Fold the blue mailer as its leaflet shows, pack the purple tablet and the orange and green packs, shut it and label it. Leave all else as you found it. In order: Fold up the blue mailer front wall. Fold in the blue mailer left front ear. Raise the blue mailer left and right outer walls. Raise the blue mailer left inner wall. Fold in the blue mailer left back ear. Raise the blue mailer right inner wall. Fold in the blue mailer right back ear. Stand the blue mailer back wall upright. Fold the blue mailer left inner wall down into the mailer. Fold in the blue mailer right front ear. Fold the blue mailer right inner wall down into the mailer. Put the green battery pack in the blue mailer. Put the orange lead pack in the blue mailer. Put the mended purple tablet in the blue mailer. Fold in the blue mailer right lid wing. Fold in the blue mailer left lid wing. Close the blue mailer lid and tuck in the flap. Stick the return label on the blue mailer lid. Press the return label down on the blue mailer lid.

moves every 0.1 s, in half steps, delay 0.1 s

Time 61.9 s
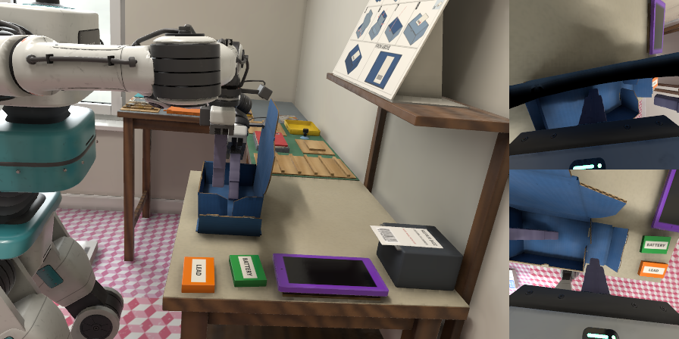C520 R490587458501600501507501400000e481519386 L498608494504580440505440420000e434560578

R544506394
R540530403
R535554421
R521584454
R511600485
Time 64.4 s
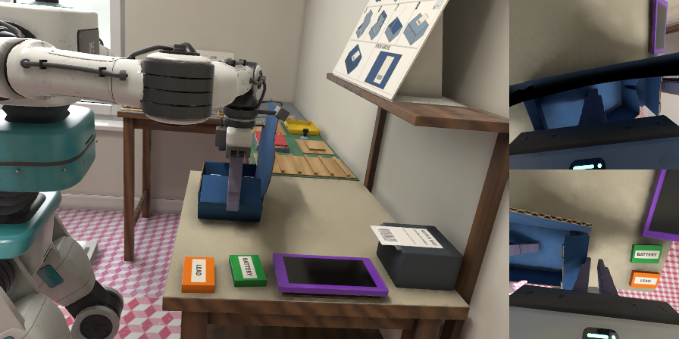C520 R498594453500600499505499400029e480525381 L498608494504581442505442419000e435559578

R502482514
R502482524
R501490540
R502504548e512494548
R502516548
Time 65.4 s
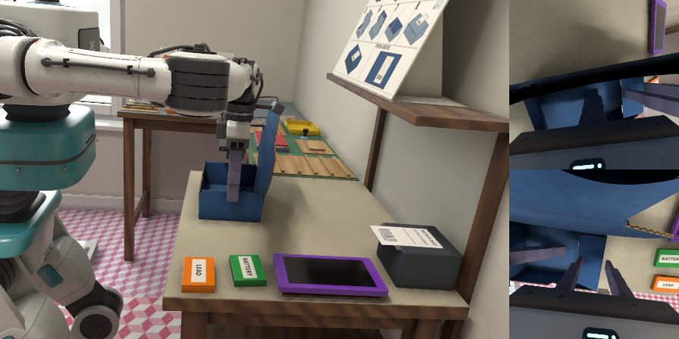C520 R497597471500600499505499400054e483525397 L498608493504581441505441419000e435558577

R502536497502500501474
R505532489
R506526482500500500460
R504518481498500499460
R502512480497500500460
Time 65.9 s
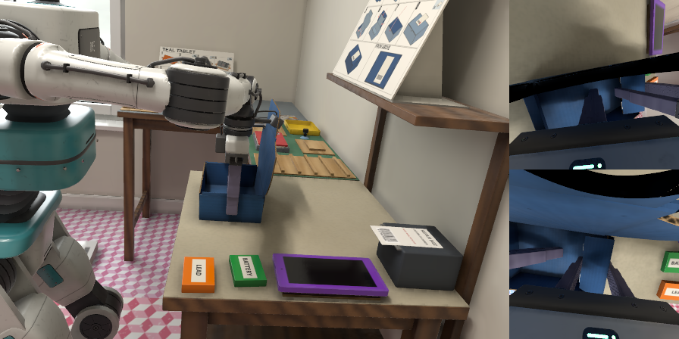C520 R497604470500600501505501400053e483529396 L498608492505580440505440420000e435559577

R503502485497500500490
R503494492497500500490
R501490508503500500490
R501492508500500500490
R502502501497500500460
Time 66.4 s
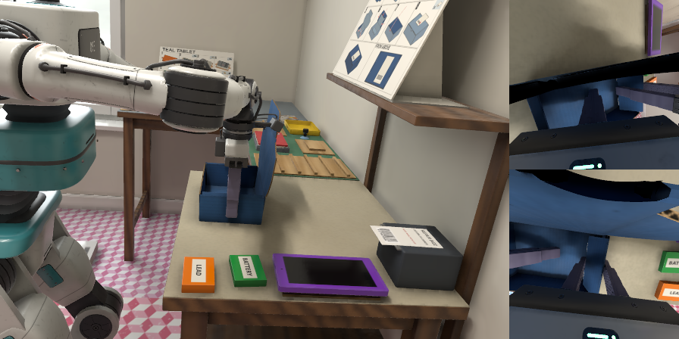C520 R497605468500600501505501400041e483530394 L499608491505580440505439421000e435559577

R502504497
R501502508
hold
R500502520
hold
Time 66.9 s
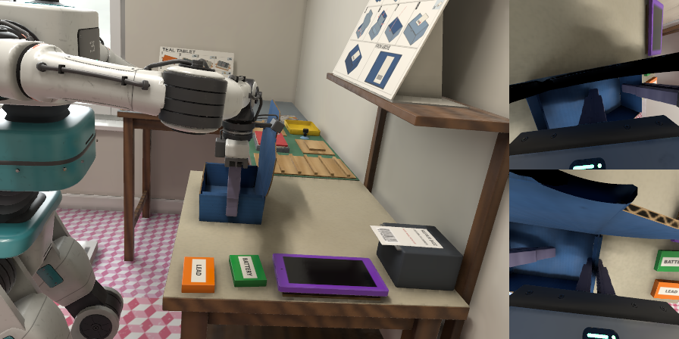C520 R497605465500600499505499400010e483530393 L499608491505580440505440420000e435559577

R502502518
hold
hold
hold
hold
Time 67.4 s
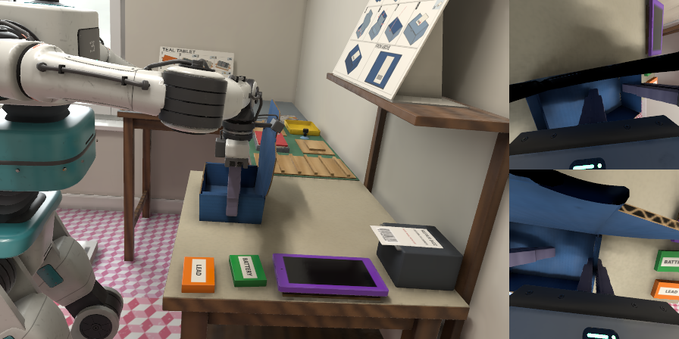C520 R497605465500600499505499400008e483530393 L499608491505580440505440420000e435559577

hold
hold
R500502510 L493498500507506490500
R500502503 L493464500509514477500
R501502498 L493438493511522464500
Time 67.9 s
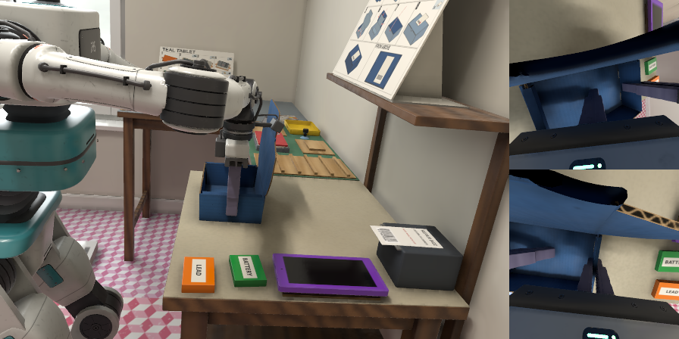C520 R497605466500600500505499400008e483530393 L498607492508581442499442418000e435558578

R501502496 L495428489513528455500
L492436477515530452500
L489448465515528452500
L482464450512528452500
L478478442512528452500
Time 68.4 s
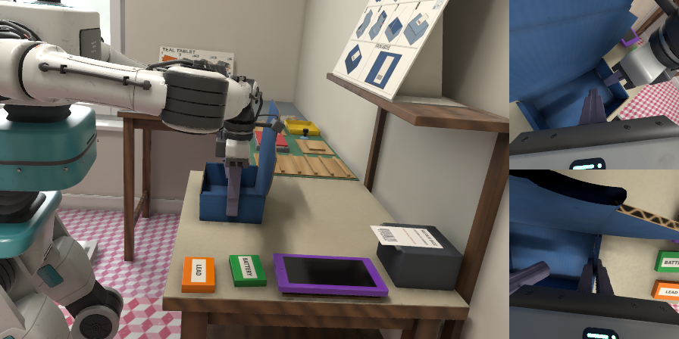C520 R497605465500600500505500400008e483530392 L496590485529580448457463418000e434553581

L477486439512528452500
L477490436511528454500
L474492430509524460500
L476492431508518469500e529520459
Re500494500 L484504457506510482500e520512472
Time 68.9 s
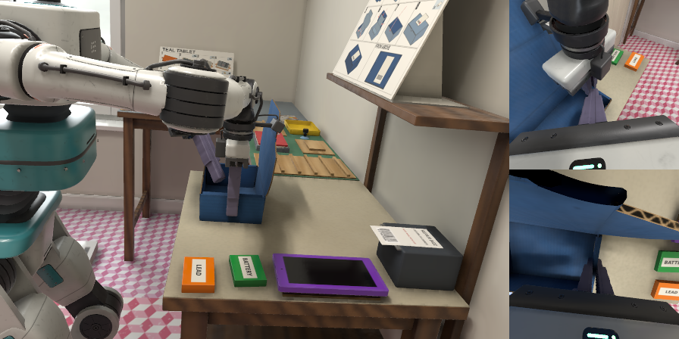C520 R497605465500600500505500400008e482530392 L489587468548570447429495430000e438557576

L495520486
L500534500
L500540503
L501538506
L499550509
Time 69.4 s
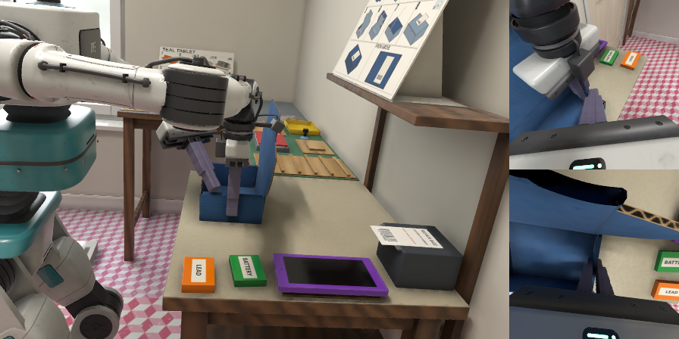C520 R497605465500600500505500400008e483529392 L488591464551566445427501432000e439560573

L497554510
hold
hold
R502506494500500500510
R501508488500500500507
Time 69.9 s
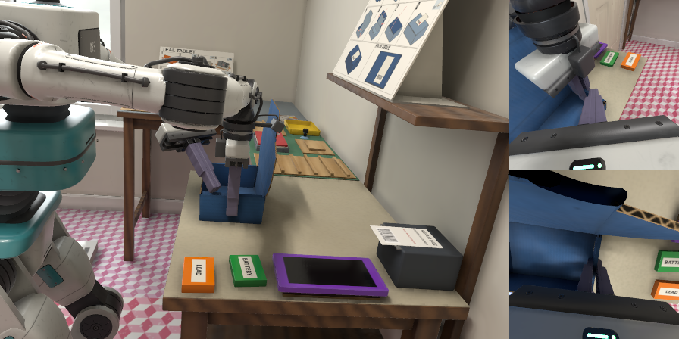C520 R497605465500600500505500400008e483529392 L488591464553563443426501432000e436562575

R502508487
hold
hold
hold
hold
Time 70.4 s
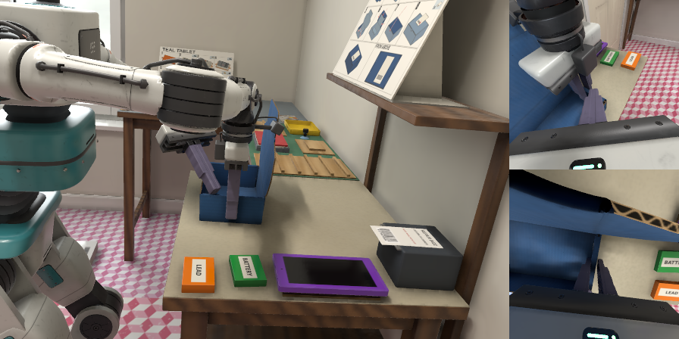C520 R497606464500600500505500400016e482530391 L488592464552564444426501432000e436562575

hold
hold
R506490499500500500518 L502512504507500510500
R510476503 L500482507512506511518
R509450504 L472458532524524515500
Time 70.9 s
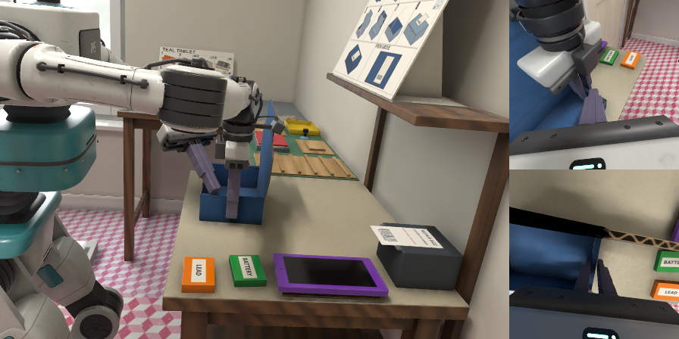C520 R498605464500600500505500400017e482529391 L488592465550567445426500433000e437561574

R502430504 L437442560536544519535
R498426503 L439454594540552519500
R500434497500500500524 L462472618539552518540
R495466462500496500500e489474460 L488488629531546515500
R489498416500492497526e476492416 L507502631526540512518
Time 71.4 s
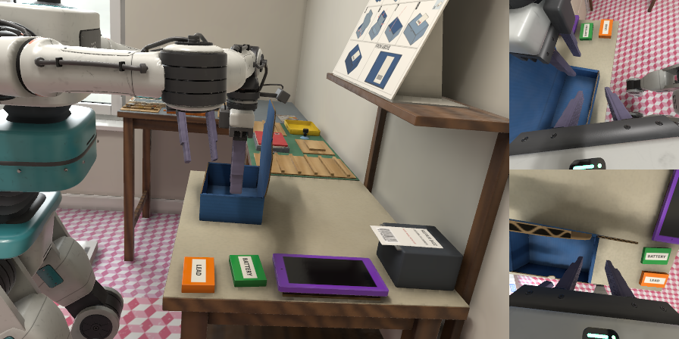C520 R498587464501600500506500400058e482522391 L477581487519588456405504468052e437540584

R495516390501492498500e464508395 L524514628523532509500
R509518388500494500525 L535522626519526508505
R520522391499494502500 L542528626515520506500
R526524393498494503514 L543528622513514502500
R529528395498494503500 L535524595510508500500
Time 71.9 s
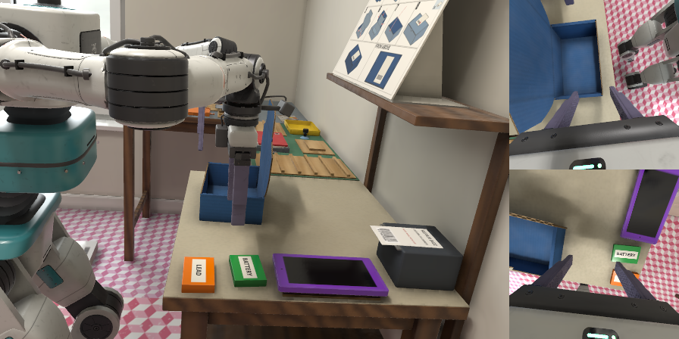C520 R500592435501600501512501401114e473523367 L485586521502595468400500493076e429536591

R534530401499494502500e458508445 L526516563507506500500
R529528422 L514510532
R523518448497498500500 L505504511
R512510474
hold
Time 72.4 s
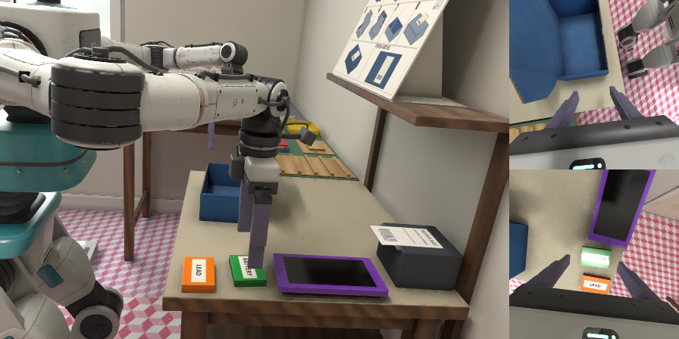C520 R507598414500600500516500401116e463526354 L490589533501596472400500497076e427536592

hold
hold
hold
hold
R499498502
hold
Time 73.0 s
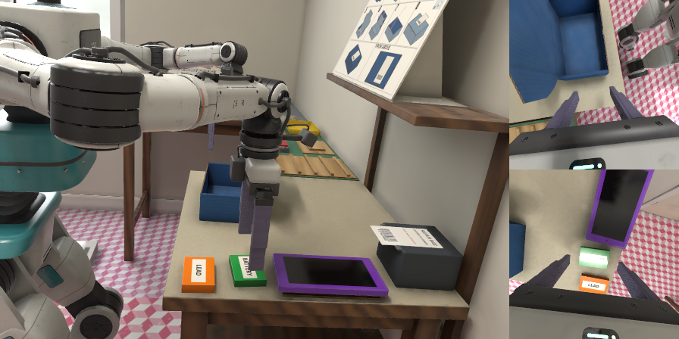C520 R507598414500600500516500401116e463526354 L490589533501596472400500497076e427536592

hold
hold
R499526502
R500552503500500500485
R499558502
R500548500
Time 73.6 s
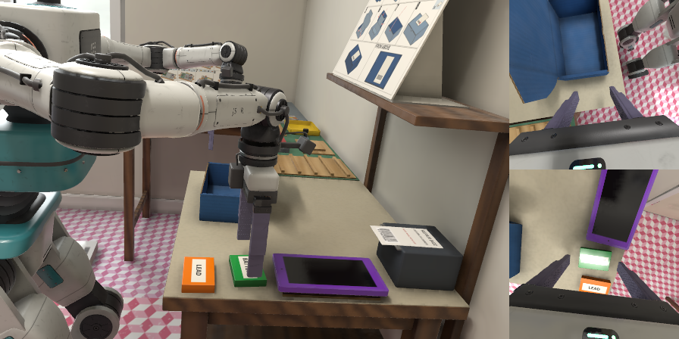C520 R507603415500600499516500401116e464528354 L490589533501596472400500497076e427536592

R500528500
hold
hold
R500500500500500500490
hold
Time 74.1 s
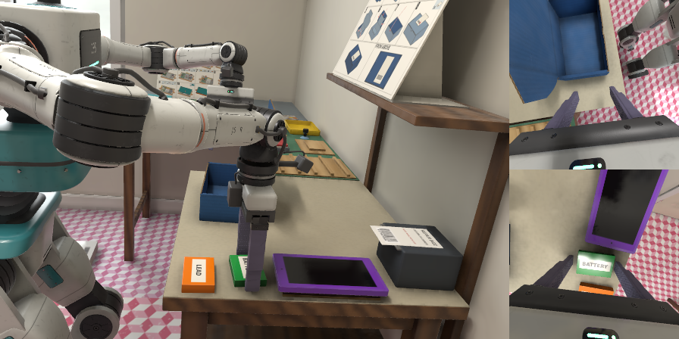C520 R507610415500600500516500401101e464530355 L490589533501596472400500497076e427536592

hold
hold
R500500500500500500497
hold
R500500500500500500497
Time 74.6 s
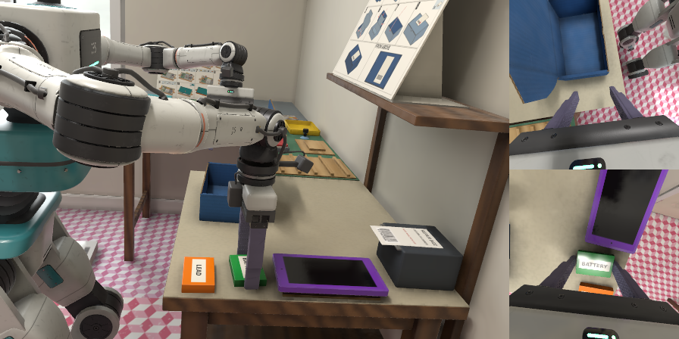C520 R507610415500600500516500401088e464530355 L490589533501596472400500497076e427536592

hold
R500500500500500500497
hold
R500500500500500500497
hold
R500486500
R500464500
R500460500
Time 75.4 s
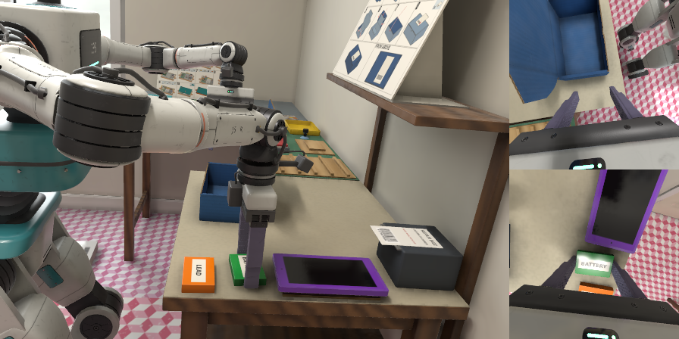C520 R507609415500600500516500401083e464530355 L490589533501596472400500497076e427536592

hold
R500496500
hold
hold
R485466541500502500500e517480517
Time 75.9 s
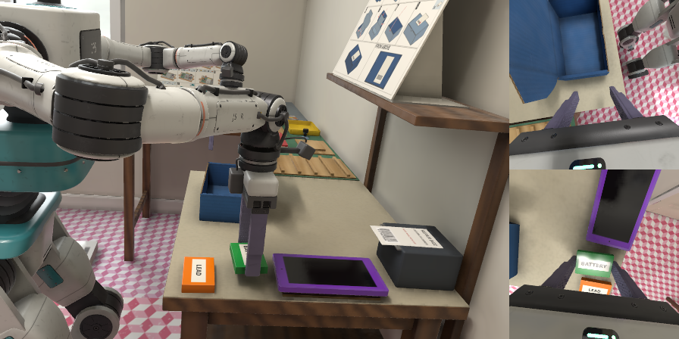C520 R507604415500600500516500401083e464528354 L490589533501596472400500497076e427536592

R472432583500506500500
R467422604498506499500
R468430605497508500500
R473438609500508500500
R477446617502508501500e544468593
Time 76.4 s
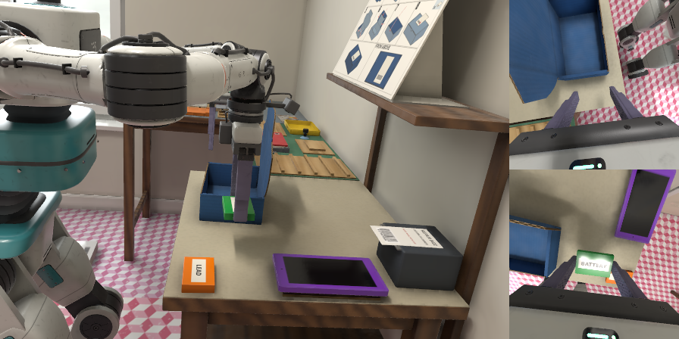C520 R500587438500600498510498401083e472522366 L490589533501596472400500497076e427536592

R480464624502506501500e540470605
R485482627500506500500
R489510625502506501500
R493530619503506500500
R498540595503504500500
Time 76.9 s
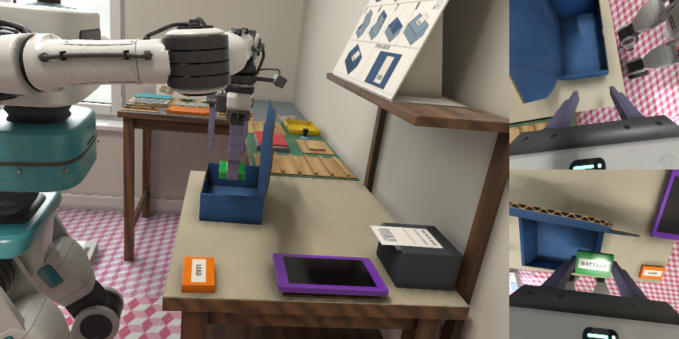C520 R496582471499600498504498400083e483517395 L490589533501596472400500497076e427536592

R502544568504502498500
R504558535
R503570510e502530511
R501576498e503530500
R501572498
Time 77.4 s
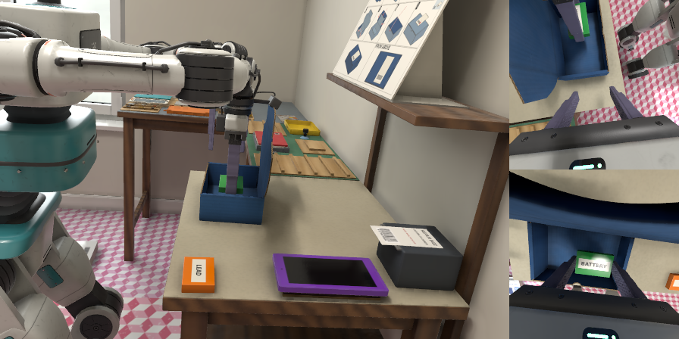C520 R496597484500600499502499400083e484524410 L490589533501596472400500497076e427536592

R501556498
R500538500500500500509
R500520500
R500506500
hold
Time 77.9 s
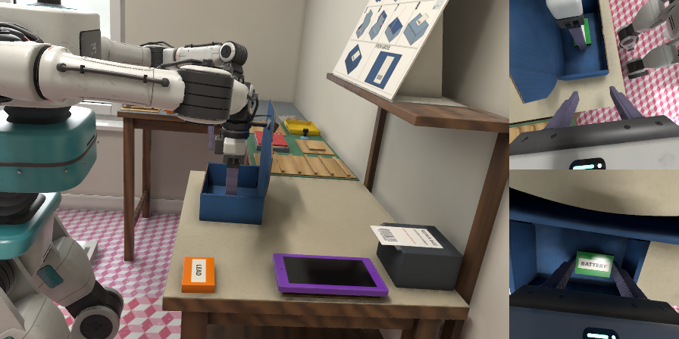C520 R496609484500600500502500400083e484531410 L490589533501596472400500497076e427536592

hold
hold
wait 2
R500462500
R500424500
R500408500
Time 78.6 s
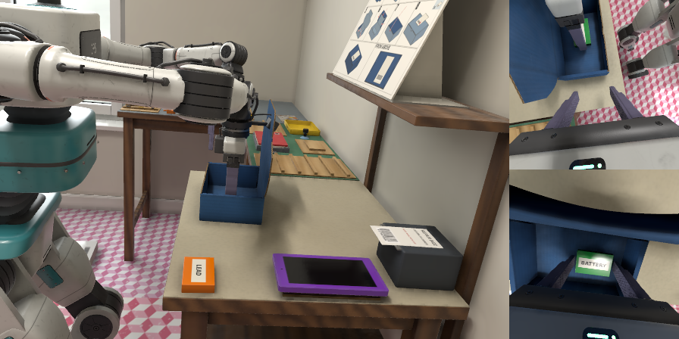C520 R496606484500600500503500400092e484529410 L490589533501596472400500497076e427536592

R499416492500496500493e499454487
R493442448497468500500e498462452
R485470401497438500500
R481488376497424500500
R482494371497422500500
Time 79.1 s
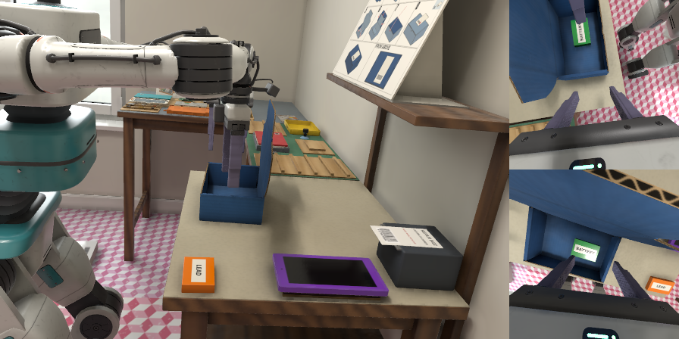C520 R494588473501600499526499403092e483520399 L489589533501596472400500497076e427536592

R481504373496420502500
R484512372498420503500e452506382
R484520372499422502500
R482526374500422500500
R486534376499420502500
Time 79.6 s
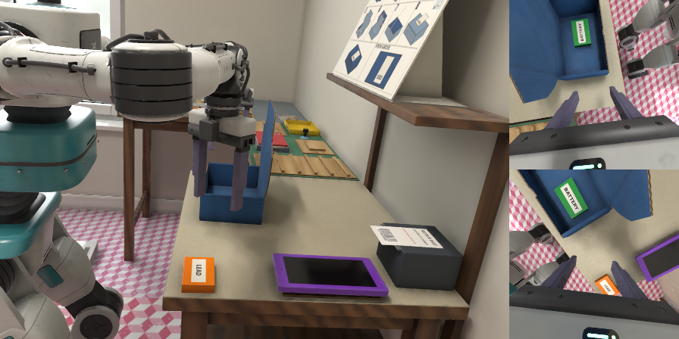C520 R490589438502600500584499446085e472522365 L490589533501596472400500497076e427536592

R488536380499422502500
R490530397499434502500
R491522420499450502500
R496514455497472500500
R498506486497490500500
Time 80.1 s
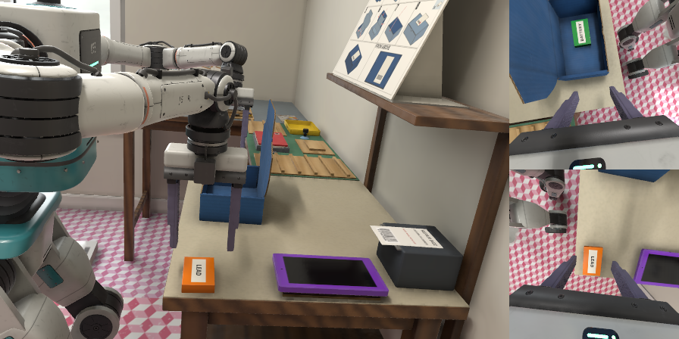C520 R486597409500600501600500507085e450526342 L490589533501596472400500497076e427536592

R500500500
hold
hold
hold
R498526503
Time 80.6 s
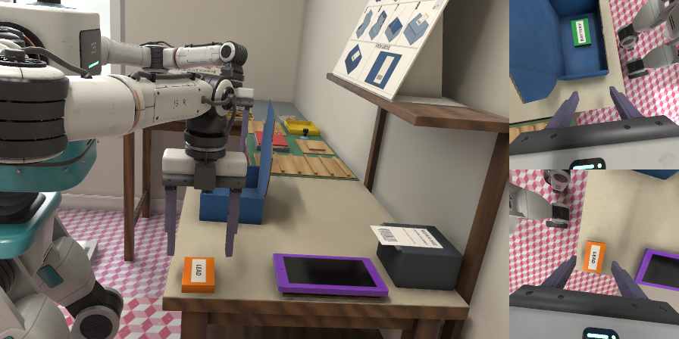C520 R486598407500600500599500511085e449527342 L490589533501596472400500497076e427536592

R496552505500502500484
R498558503e506508505
R499548502500502500500e505508504
R500526500e502506501
hold
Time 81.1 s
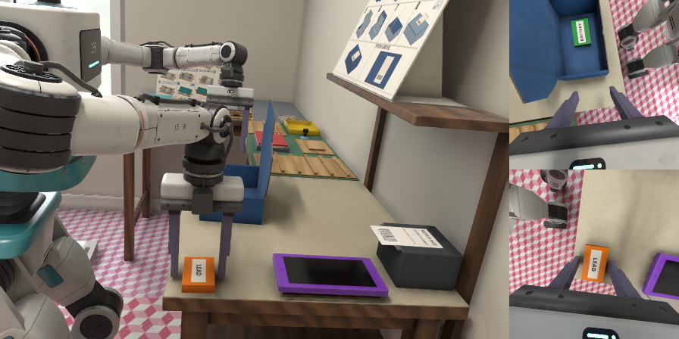C520 R485609408500600500600500510069e450529343 L490589533501596472400500497076e427536592

hold
R500500500500500500490
hold
hold
hold
R500500500500500500497
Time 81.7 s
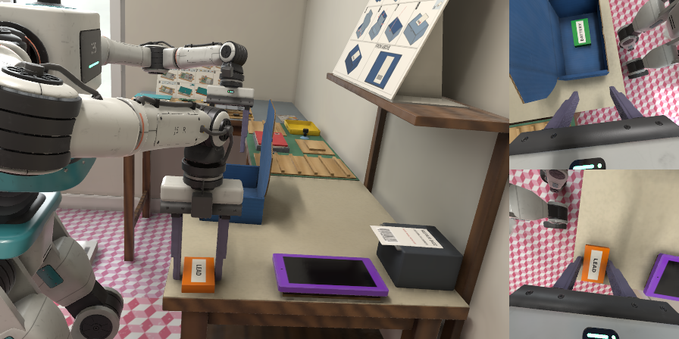C520 R485610408500600500600500510059e450529343 L490589533501596472400500497076e427536592

hold
R500500500500500500497
hold
R500500500500500500497
hold
R500486500500500500497
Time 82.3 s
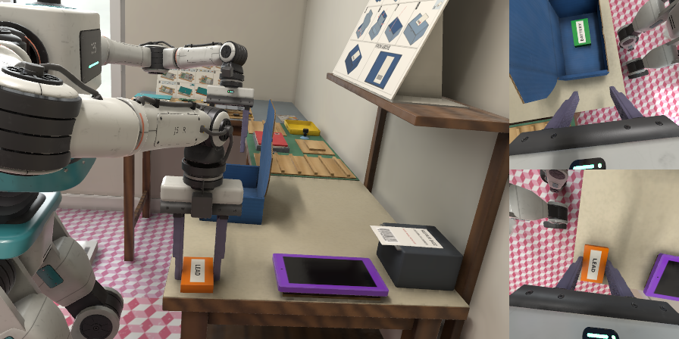C520 R485610408500600500600500510053e450529343 L490589533501596472400500497076e427536592

R500464500
R502462501
R500480500
R500494500500500500497
hold
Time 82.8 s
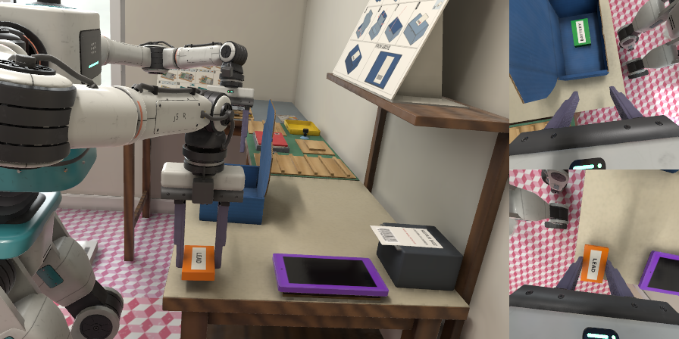C520 R486604408500600500600500510053e450528342 L490589533501596472400500497076e427536592

hold
R505476548503528500500
R510452596506556499500
R513444618506568499500
R513448618507570500500e576478579
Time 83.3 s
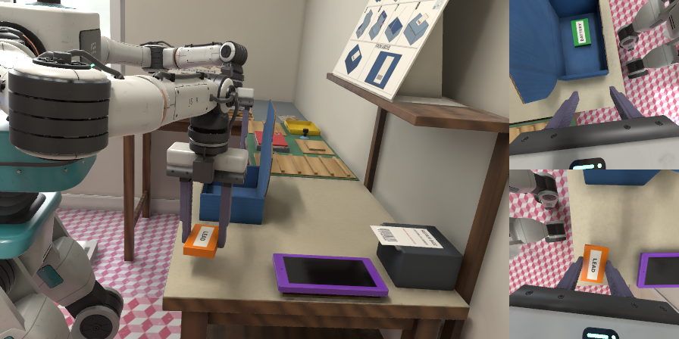C520 R487597421501600502599499483053e457527347 L490589533501596472400500497076e427536592

R513452618506570502500e573474590
R512458620505570504500e567476598
R513468623503568502500
R513476623502566501500
R512486624500564503500
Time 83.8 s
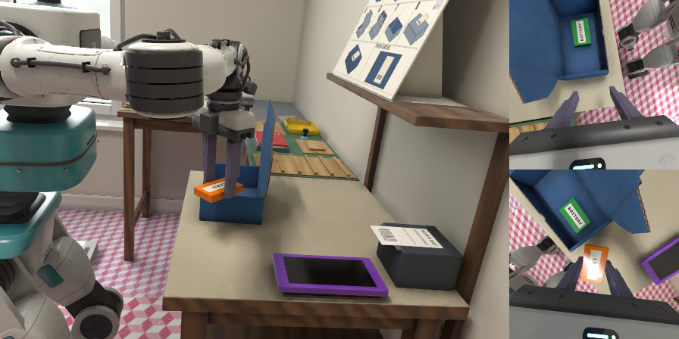C520 R491586454502600504569502427053e476521373 L490589533501596472400500497076e427536592

R510492626500560503500
R510500626499554502500e519492627
R512506624499550502500e507492633
R514514624499546502500e495500630
R513518618497542500500
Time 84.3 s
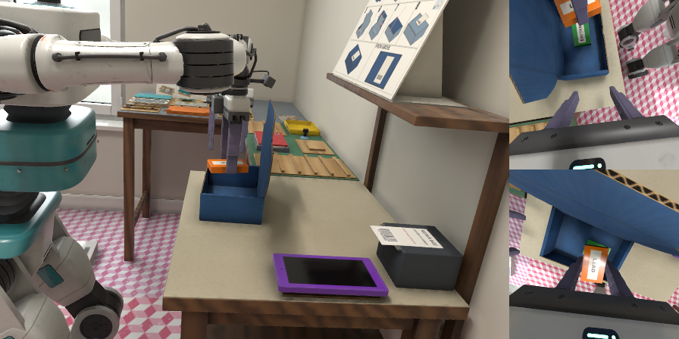C520 R493585488500600501523501403053e484518409 L490589533501596472400500497076e427536592

R511518591498532499500
R508518560500520500500
R507540527
R504566508501502498500
R503578500
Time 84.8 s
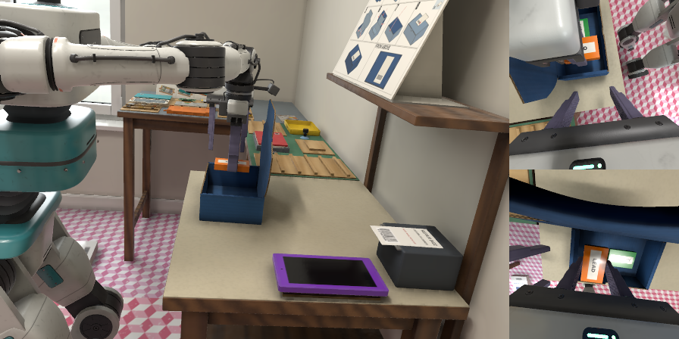C520 R495593506499600499502499400053e479522433 L490589533501596472400500497076e427536592

R500574500e500534497
R500558500e499524502
R500538500501500498509
R500518500
hold
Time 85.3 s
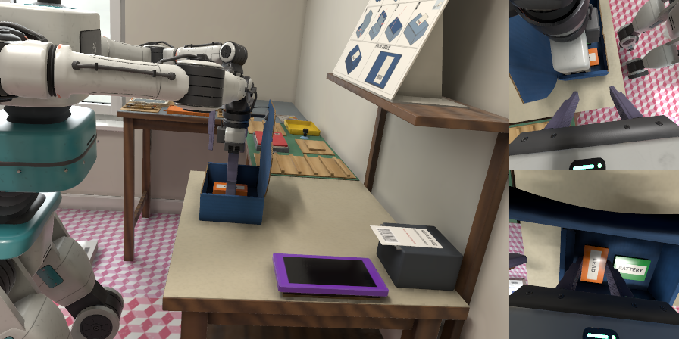C520 R495609506500600500502500400053e479531433 L490589533501596472400500497076e427536592

hold
hold
hold
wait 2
R500462500
R500424500
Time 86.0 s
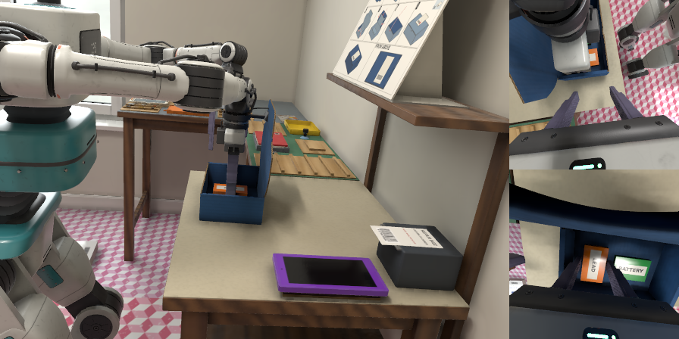C520 R495609506500600500502500400062e479531433 L490589533501596472400500497076e427536592

R500408500
R500418490499500502510
R498446444e515466442
R496474396500498500520e525476387
R495488370e520486366
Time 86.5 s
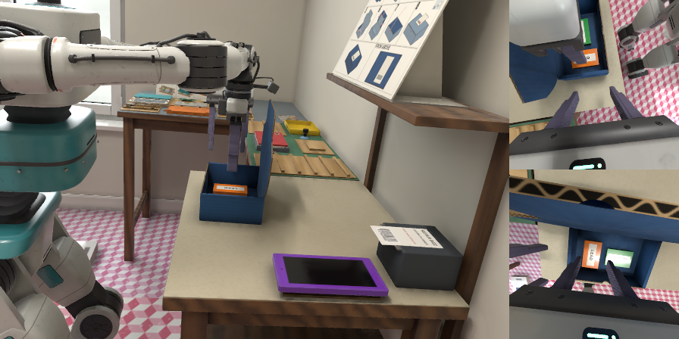C520 R495589501500600500502500400062e481521427 L490589533501596472400500497076e427536592

R495494366499500502510e508492370
R500496367499500502500
R504496367499500502509
R512500368
R520504369499498502510
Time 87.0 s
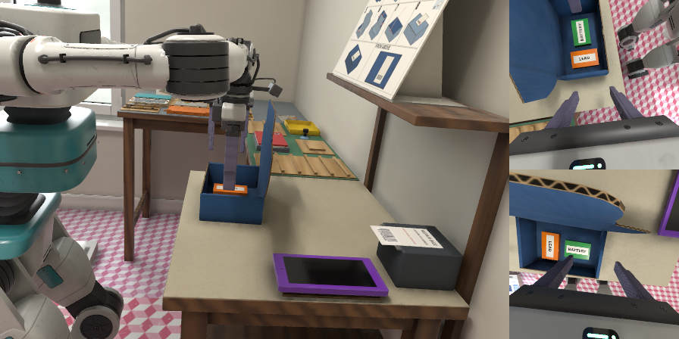C520 R495586466501600501503501400101e482519391 L490589533501596472400500497076e427536592

R531508372e458506394
R543512378500500500510e455502408
R561516388498500499500
R578518399497500500507
R594518415
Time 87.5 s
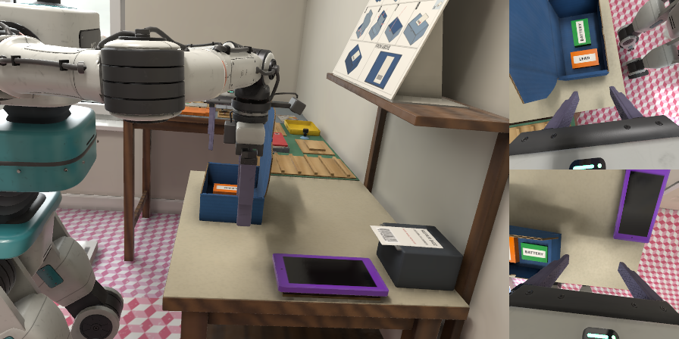C520 R507589430501600501504501400128e470522362 L490589533501596472400500497076e427536592

R606520428498498499500
R615520443498498499500
R616518455
R593514471498500499500e533500556
R563510484
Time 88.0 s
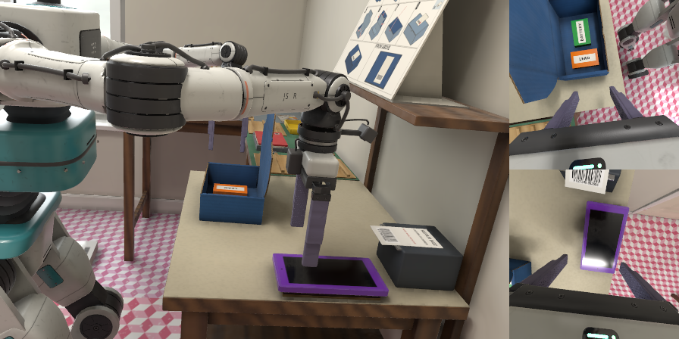C520 R533594414500600501505501400128e474525368 L490589533501596472400500497076e427536592

R536502494
hold
R502500501498500499500
hold
R502504501
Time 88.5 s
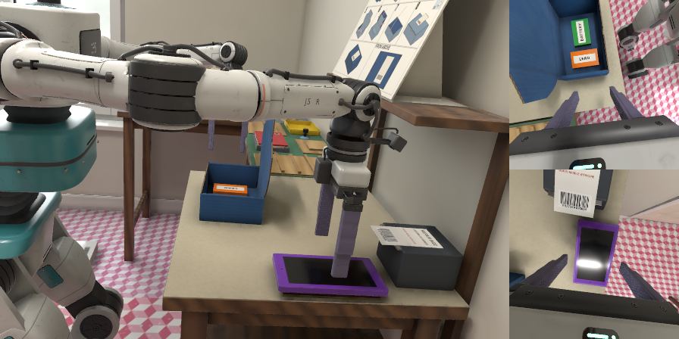C520 R542595411500600500505500400128e477525374 L490589533501596472400500497076e427536592

R508528503
R512552504500500500495
R508558503
R503548502
R500526500
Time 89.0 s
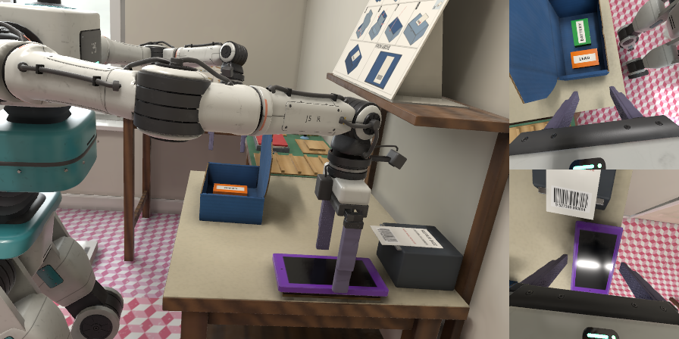C520 R544604412500600500505500400128e478529376 L490589533501596472400500497076e427536592

R500508500
hold
R500500500500500500490
hold
hold
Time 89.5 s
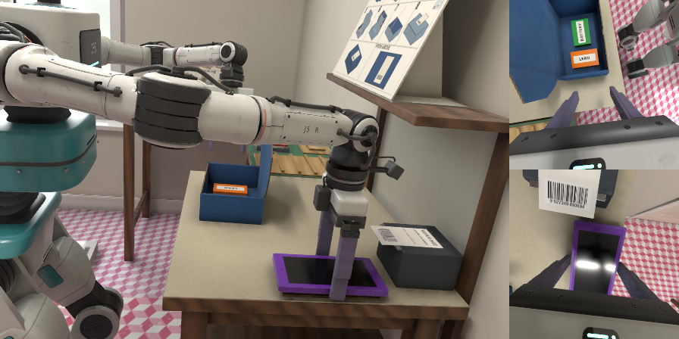C520 R544607412500600500505500400113e478531377 L490589533501596472400500497076e427536592

hold
R500500500500500500495
hold
R500500500500500500495
hold
R500488500
R500464500
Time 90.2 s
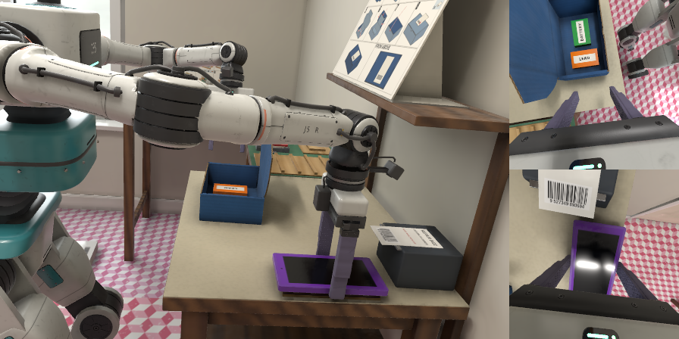C520 R544607412500600500505500400108e478531377 L490589533501596472400500497076e427536592

R502458501
R500474500
hold
hold
hold
R452484505500478503500 L502506462
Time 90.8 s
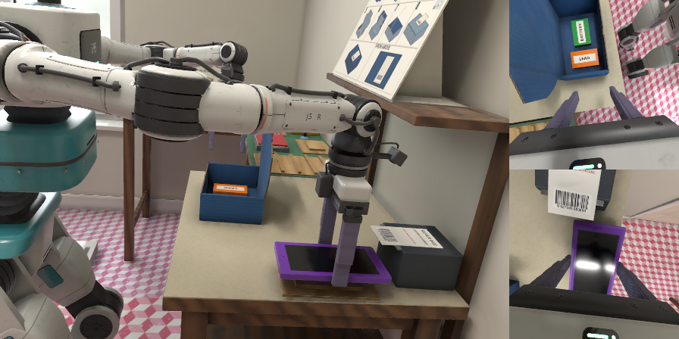C520 R544601412500600500505500400108e478528376 L490589533501596472400500497076e427536592

R403468511498458506500e468478432 L505514432500502500500
R385460513498454506500e462472433 L502524442
R384460517498458506500e465478445 L500532476e513510489
R385462526498460506500e470484456 L499536494e502508497
R389458531498460503500e476484468 L501528498
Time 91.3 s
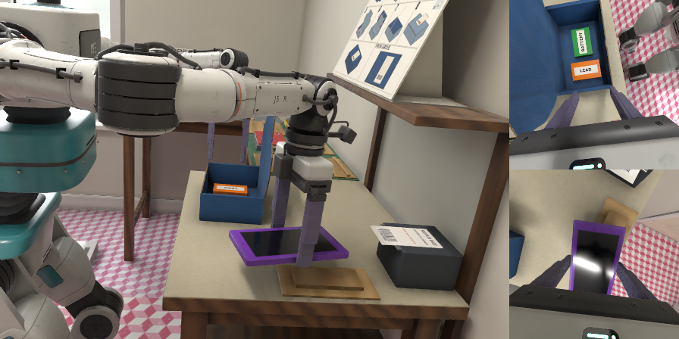C520 R521594415498600498536499407108e470524363 L490594522500596472400500498076e432538588

R394458537498460503500e486484482 L499528502
R400458546498460503500e495478496 L499528502
R408456559498456503500
R417452571499454502500
R432452584499452502500
